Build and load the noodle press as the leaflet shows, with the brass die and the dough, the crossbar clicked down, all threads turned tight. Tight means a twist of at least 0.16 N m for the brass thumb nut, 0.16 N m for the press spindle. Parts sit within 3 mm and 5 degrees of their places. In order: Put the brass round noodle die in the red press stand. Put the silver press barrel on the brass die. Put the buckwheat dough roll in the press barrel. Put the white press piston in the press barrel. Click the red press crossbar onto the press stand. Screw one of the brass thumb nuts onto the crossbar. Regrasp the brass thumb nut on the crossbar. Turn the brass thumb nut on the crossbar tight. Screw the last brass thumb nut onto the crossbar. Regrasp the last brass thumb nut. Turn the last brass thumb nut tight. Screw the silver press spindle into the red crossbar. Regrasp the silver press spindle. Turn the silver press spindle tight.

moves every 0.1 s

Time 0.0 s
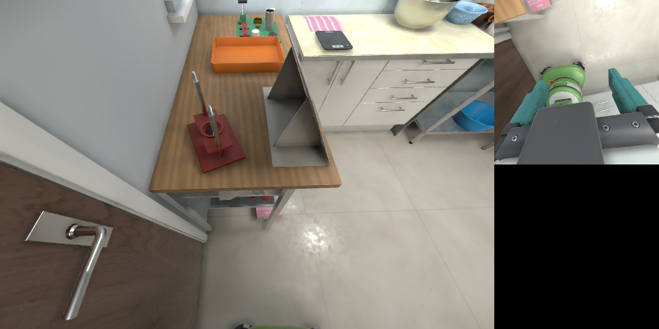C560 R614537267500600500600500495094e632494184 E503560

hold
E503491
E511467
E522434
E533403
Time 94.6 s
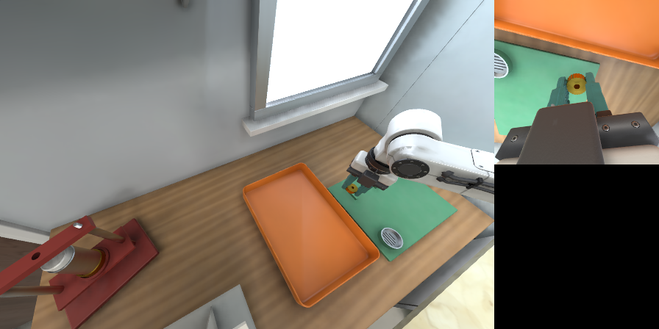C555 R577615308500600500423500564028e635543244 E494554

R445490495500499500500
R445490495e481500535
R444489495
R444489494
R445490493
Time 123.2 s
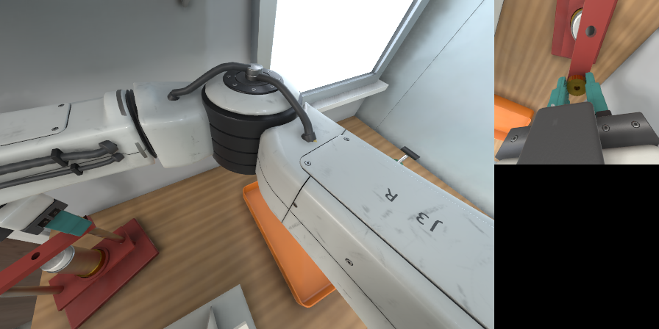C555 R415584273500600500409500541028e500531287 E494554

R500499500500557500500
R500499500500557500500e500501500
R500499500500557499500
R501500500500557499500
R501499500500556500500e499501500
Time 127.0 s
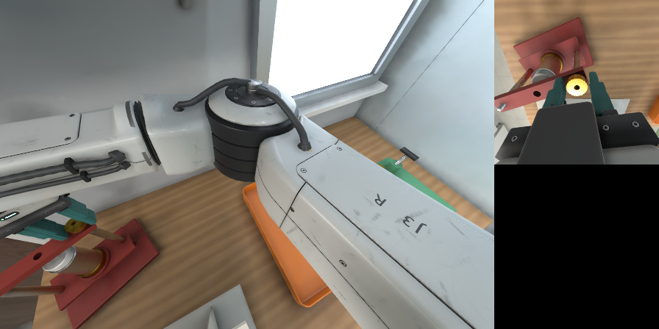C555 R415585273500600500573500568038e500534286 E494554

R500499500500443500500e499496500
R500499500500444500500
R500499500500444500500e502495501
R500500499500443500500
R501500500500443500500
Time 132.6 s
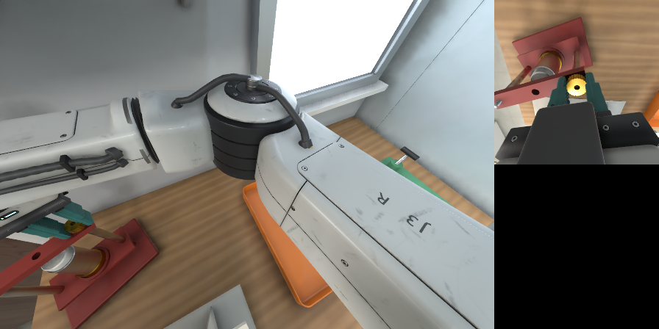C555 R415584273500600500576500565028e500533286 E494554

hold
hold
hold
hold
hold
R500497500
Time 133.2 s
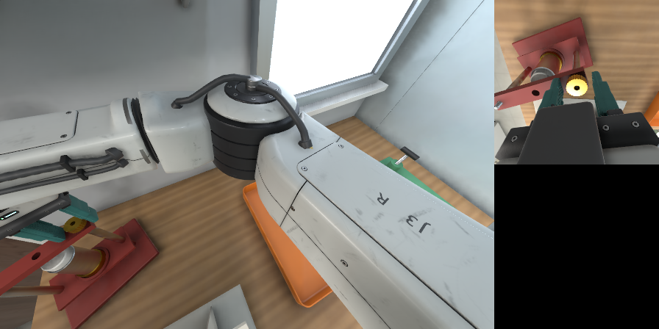C555 R415585273500600500577500564046e500533286 E494554

R501488500
R503480501
R514481505
R527487511
R541494518500499500500e539497521
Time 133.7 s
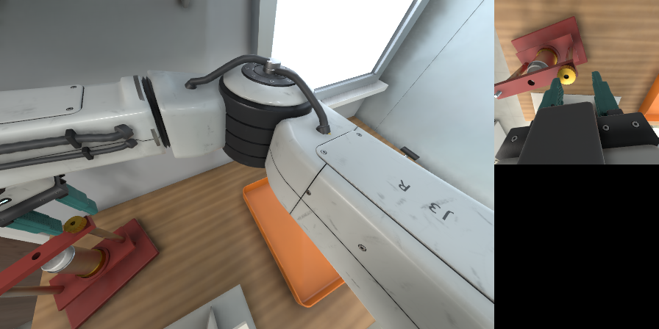C555 R421577275500600500577500564046e505531290 E494554

R549499520500498499500
R553503521500495499500
R553505521500492500500
R553506521499490500500e553508513
R553507520499489499500e554504510
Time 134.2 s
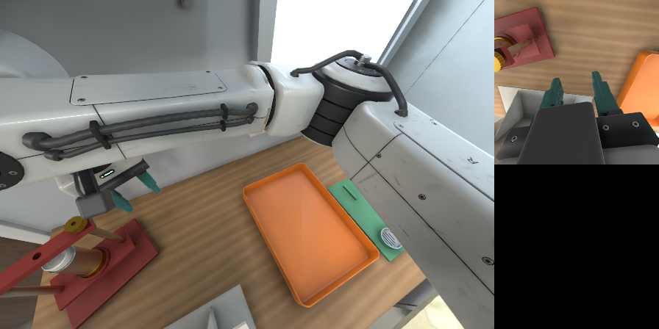C555 R448579286499600500569500572046e533534299 E494554

R552508520500489499500e554495507
R553508520500490500500e556490503
R553506520500490500500e556494500
R553509519500490499500e553504496
R553510519500490499500e551506493
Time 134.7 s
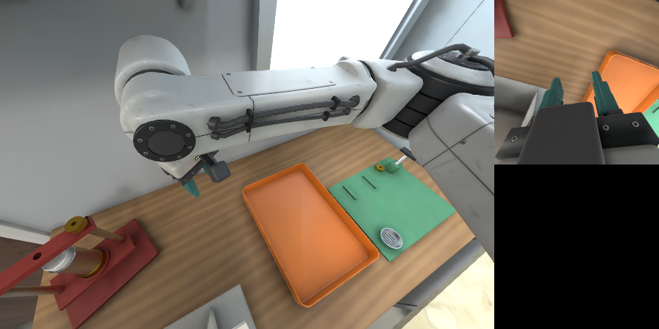C555 R477584297500600500554500584046e563533300 E494554

R553506519500490500500
R553508519500490500500
R553507519500490499500
R553508518500490499500e548503480
R553508518500489500500
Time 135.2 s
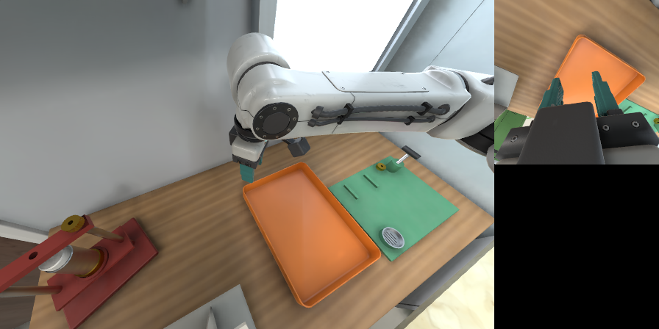C555 R505587307500600500537500593046e590535292 E494554

R553507518500489500500
R553508517500490499500
R554507517500490499500e537500474
R554507517500490500500e534499473
R554506517500490500500
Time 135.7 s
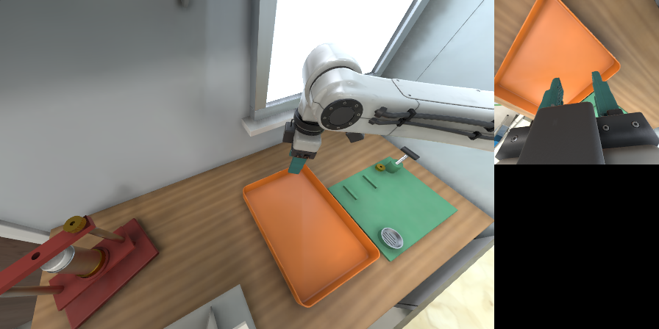C555 R534591316500600500518500598046e611537278 E494554

R554506516500490500500
R554505516500490499500
R554504515500490499500e523496475
R555504514500490500500
R555503514501490500500
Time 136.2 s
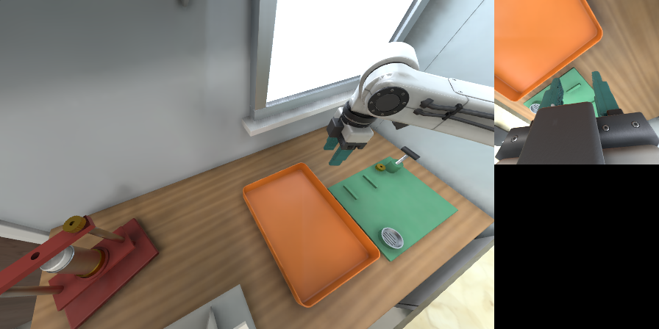C555 R563594325500600499500501600046e625537264 E494554

R554502514501489500500
R555502513500489499500e512497482
R556501513500491499500e511494483
R555500512500493500500e509494486
R555500512500496500500e507498488
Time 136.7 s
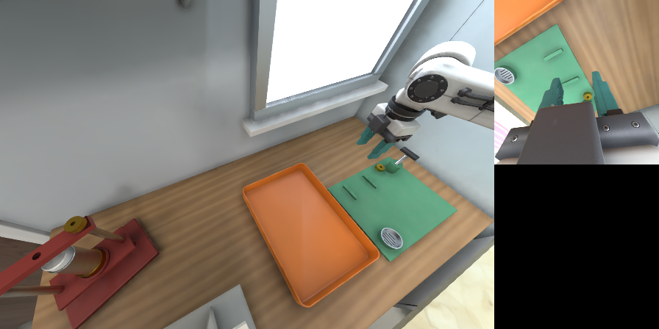C555 R590596331500600500484500599046e631536255 E494554

R555499512e505498491
R555500512e503497495
R555502512e501503497
R549508512e498508501
R540515511
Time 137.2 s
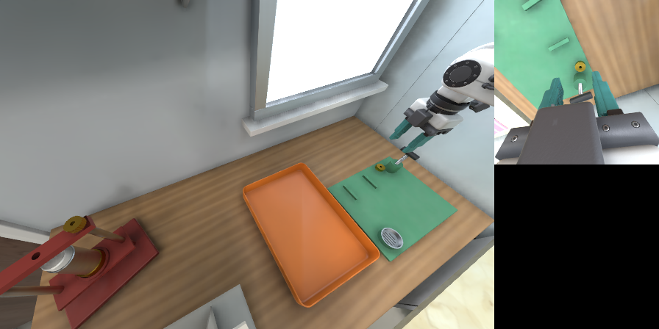C555 R620596337499600500481500598046e632537253 E494554

R524522508
R510523504
R502514501
R500505500
hold
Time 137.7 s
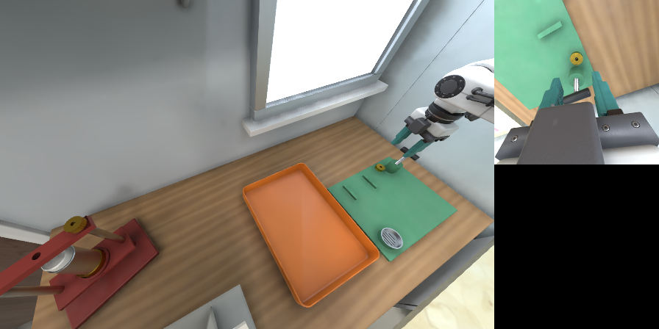C555 R629605340500600500481500598046e630541254 E494554

hold
hold
hold
R500512500
R501525500
R501536500
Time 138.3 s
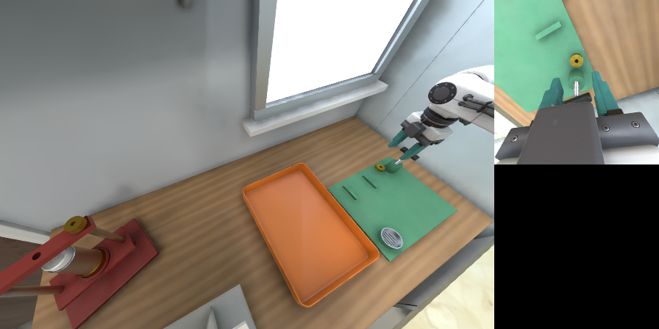C555 R629611340500600500481500598046e630545255 E494554

R501540500e494519502
R500542500e493519502
R500539500e492520502
R500530499e494515501
R500521499
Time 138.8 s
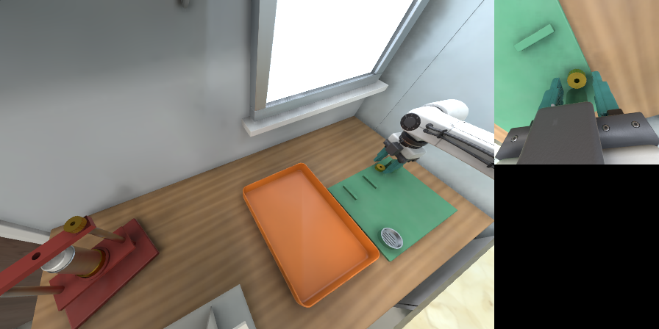C555 R629631340500600499481500598046e626554256 E494554

R500510500
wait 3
R500500500
R500500500500500500473
hold
hold
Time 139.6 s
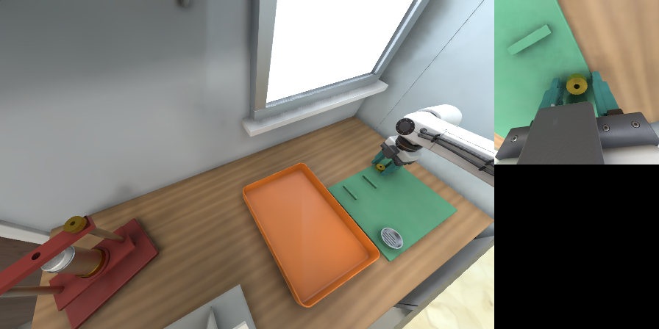C555 R629634340500600500481500598044e625556257 E494554

hold
hold
hold
hold
hold
R500497500
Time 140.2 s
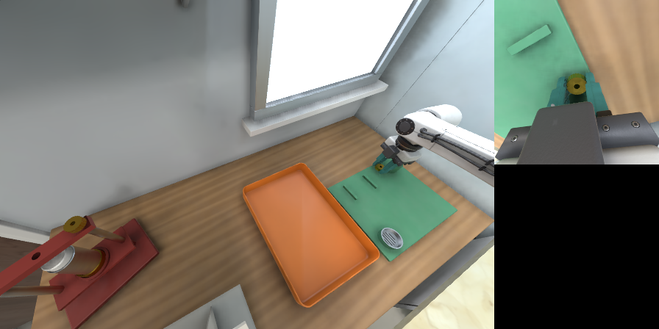C555 R629634340500600500481500598029e625556257 E494554

R500491500e501491499
R500483500e501485499
R500481500e500482499
R500485499e499484499
hold
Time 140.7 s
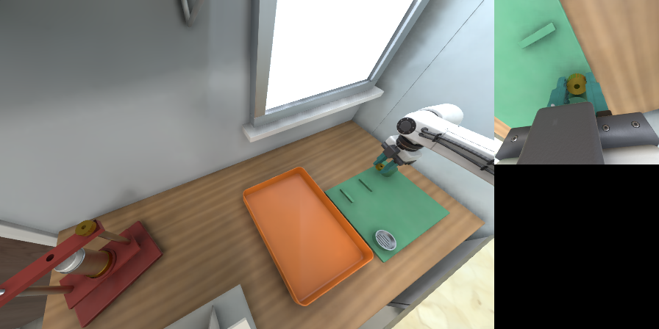C555 R629633340500600500481500598029e625556256 E494554

hold
R499500500
hold
hold
hold
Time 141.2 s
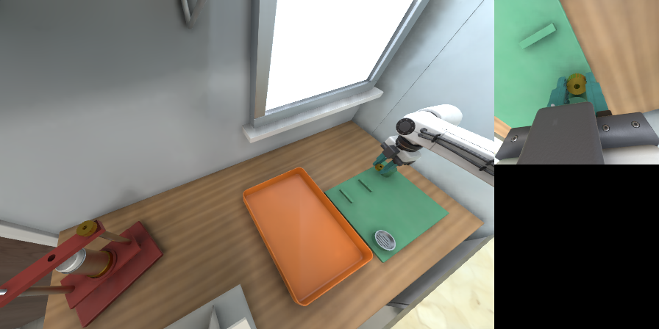C555 R629633340500600500481500598029e625556256 E494554

Re498506498
Re496513497
Re495515497
R493494499
R481485498
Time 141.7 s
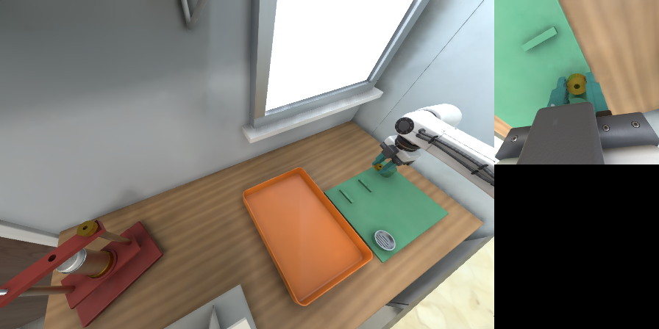C555 R627632340500600500481500598029e624561255 E494554

R469477496
R459473493
R454472492
R452472491
R451474489
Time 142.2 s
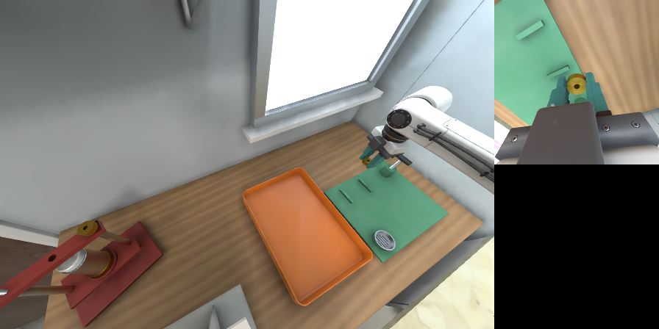C555 R604618336501600500481500598029e626559253 E494554

R450476488e499496504
R449479487e498496506
R448480485e496498508
R448482484500498500500e493500511
R449483484500497500500e493494514
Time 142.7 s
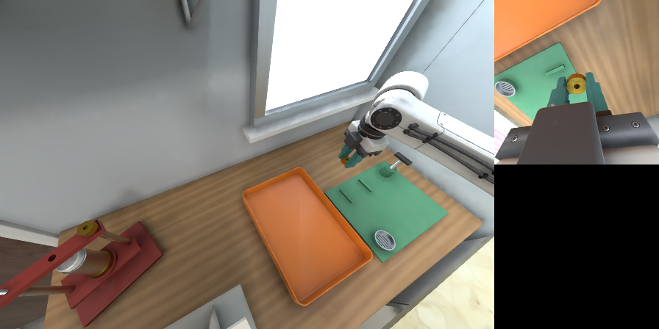C555 R577607329501600501480499598029e624558256 E494554

R448485483499495501500e495483517
R448486482499492501500e493483519
R448488480500491500500e488491520
R448490480500490500500e486492521
R449491479499490500500e486481524
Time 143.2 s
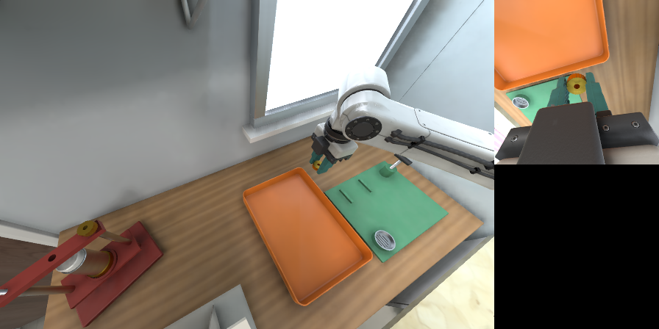C555 R549601319501600501465500594029e619552267 E494554

R449492479499491501500e481483526
R449493478500491501500e477493525
R449494477500491500500e474499525
R449494477500491500500e469500526
R449494478500491500500e466499526
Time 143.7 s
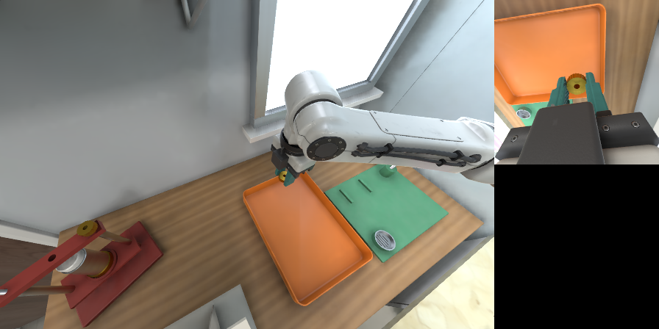C555 R522597307501600500450500587029e606547281 E494554

R450495477500491501500e462499525
R450496476500490501500
R450496476500490500500
R449496476499491500500
R450496476499491500500
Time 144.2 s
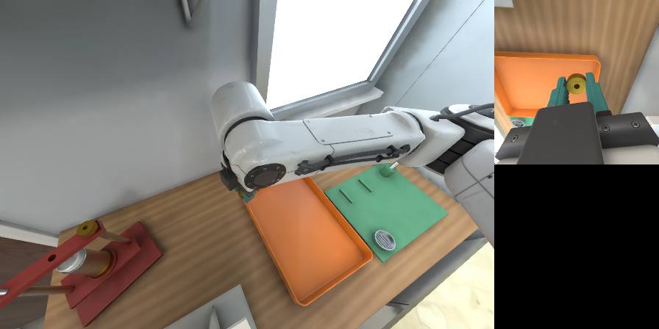C555 R495595294501600500436500577029e583547293 E494554

R450496476500491500500
R450496477500493501500e449494513
R450496476500495501500
R450495476
R450495475
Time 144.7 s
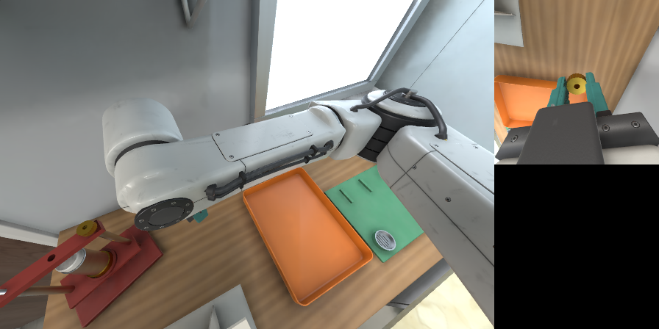C555 R468593281500600500429500570029e554545300 E494554

R450496476
R450495476
R450494476e446493492
R450494476e447490489
R450494476
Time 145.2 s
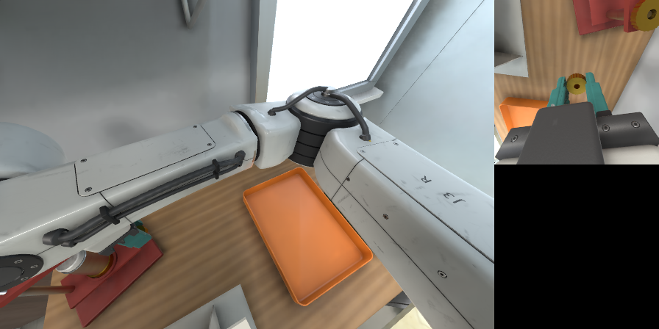C555 R441591269501600500429501570029e525542297 E494554

R450493476
R450493477
R450492477
R450492477e454488473
R450491478
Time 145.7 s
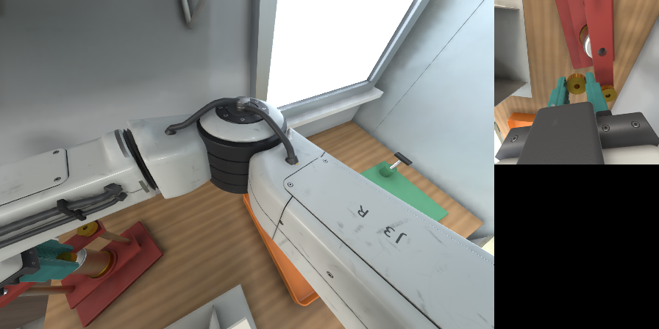C555 R414587256501600500429501570029e498538284 E494554

R450491478
R450491478
R457491482
R467493486e472504466
R480495493e482507477
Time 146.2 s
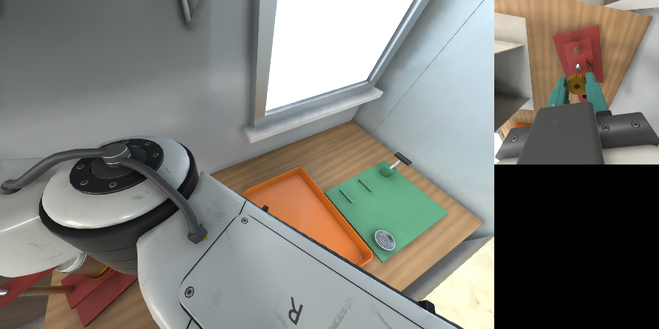C555 R392583246500600500429501570029e477535264 E494554

R493499497e494505491
R499499501
hold
hold
R500504500
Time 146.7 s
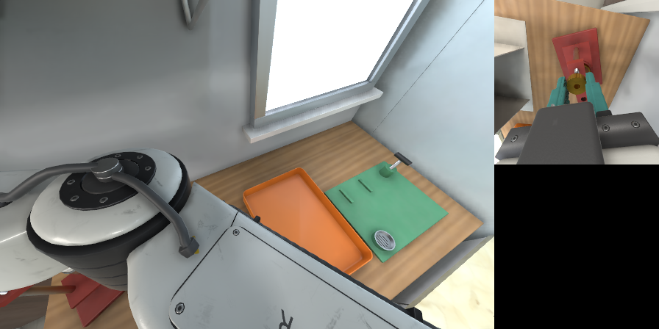C555 R391583246500600500429500570029e475536262 E494554

R500510500
R500513500
R500511500
R500510500
R500509500
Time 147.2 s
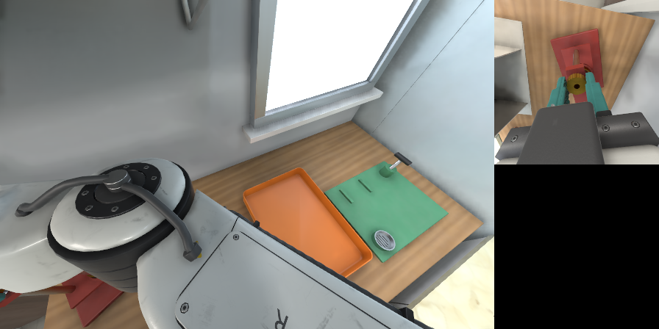C555 R391590246500600500429500570029e475539262 E494554

R500507500
hold
hold
R500502500500522500500
R500502500500545500500
R499502500500554500500e501504499
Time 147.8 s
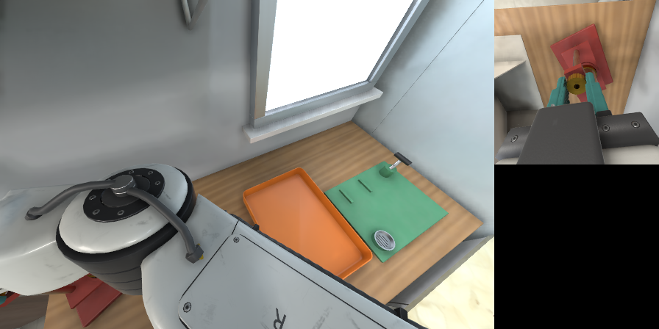C555 R391590246500600500454500589029e475542261 E494554

R499502500500555500500
R499502500500556500500
R499501500500556500500
R499501500501556500500e501507497
R499501500501556500500
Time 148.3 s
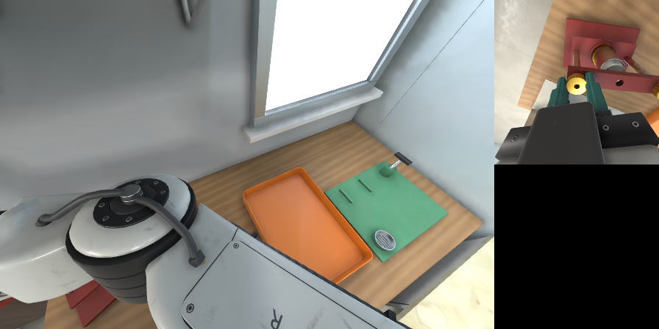C555 R391590246500600500551500586029e475544260 E494554

R499501500500556500500
R499501500500555501500e499507497
R500501501501555500500
R499501501500556500500
R499501500500556501500e499508496
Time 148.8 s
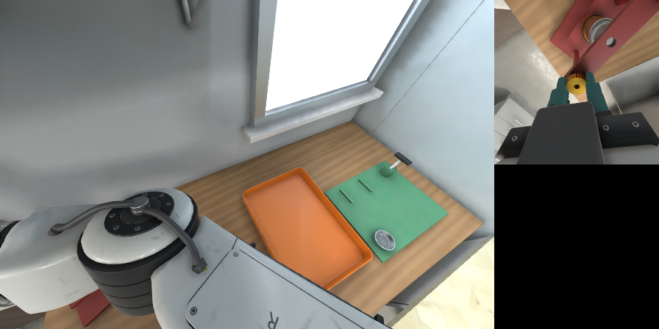C555 R391590246500600500600500503029e474548258 E494554

R499501500501556500500
R500501500500556500500
R500501500500552501500
R500501500500533500500e500504498
R500501500500513500500
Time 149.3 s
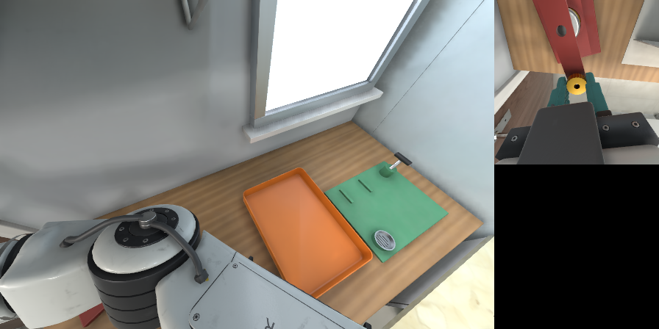C555 R391590246500600500568500426029e474552255 E494554

hold
hold
R500501500500500500510
R500501500500500500509
hold
hold
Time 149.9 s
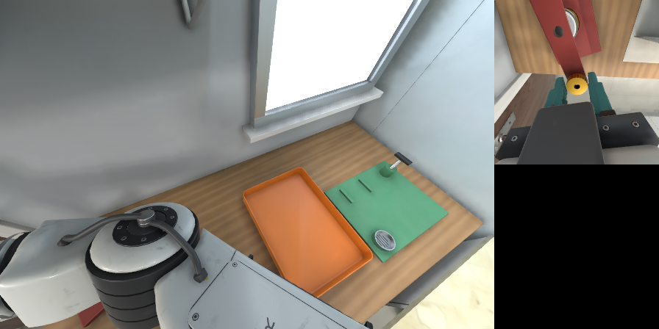C555 R391591246500600500564500423039e474552255 E494554

R500499500500496500500
R500499500500477500500
R500499500500456500500
R500500501500446500500
R500499500500444501500e501490508
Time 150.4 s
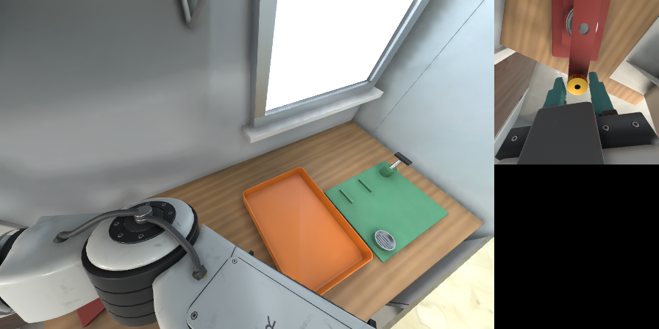C555 R391591246500600500594500466038e474550256 E494554

R501500499500443500500
R501499500500443500500
R500500500500444500500
R500500500500444500500e501490505
R500499500500443500500
